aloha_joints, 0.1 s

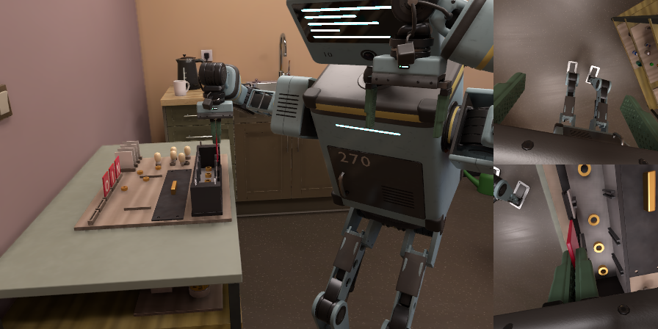R joints -46 65 104 137 107 -114 -18, 219 -479 177, 0 0 -100, 67 -74 0, 3. L joints 146 36 -73 103 122 -115 78, 401 161 353, 0 0 -100, 0 -100 0, 110. Torso joints 386. Base. Camera 1127 391 546, -73 -60 -34, -63 78 -3
[2.550, 0.620, -1.275, 1.791, 2.129, -2.004, 1.358, 1.00, -0.798, 1.129, 1.815, 2.387, 1.859, -1.989, -0.320, 0.02, 0.386, 0.000, 0.000, 0.000]

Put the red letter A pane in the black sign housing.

[2.549, 0.620, -1.275, 1.791, 2.129, -2.004, 1.357, 1.00, -0.802, 1.128, 1.803, 2.381, 1.854, -1.982, -0.326, 0.00, 0.386, 0.000, 0.000, 0.000]
